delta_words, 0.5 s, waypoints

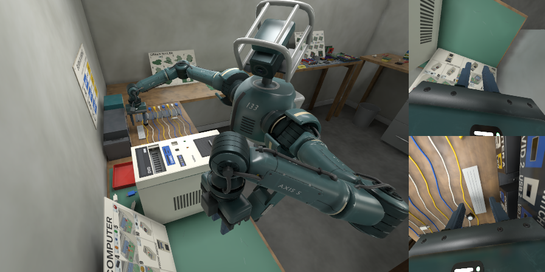R -384 678 1020, -2 100 0, -94 -2 -35, 55. L 46 433 246, 0 100 0, 50 0 -87, 27. Base. Camera 759, 1 60 80, 100 -2 0

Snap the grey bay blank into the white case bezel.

R right 1 down 20 away 1 tipaway 1 L right 0 B500500500
